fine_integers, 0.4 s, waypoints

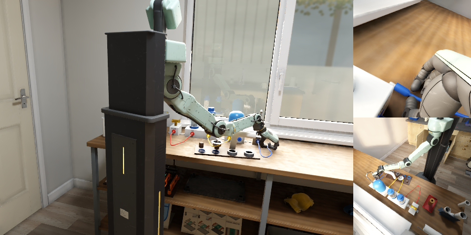R 826 -333 -3, 26 10 -96, 34 -94 0, 5, tips 22 39 128, 24 72 130, 8 53 89, -14 49 79. Base. Camera -767 -609 542, 82 53 -23, 55 -84 4
82647,-33344,-308,-30121,-5346,-4311,464,2248,3868,12802,2430,7195,13041,833,5288,8903,-1368,4861,7931,0,0,0

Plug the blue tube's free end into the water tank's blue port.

82628,-33364,-533,-30125,-5352,-4279,0,2247,4228,12893,2520,6540,13135,832,5307,8852,-1295,4831,7882,-2,0,0
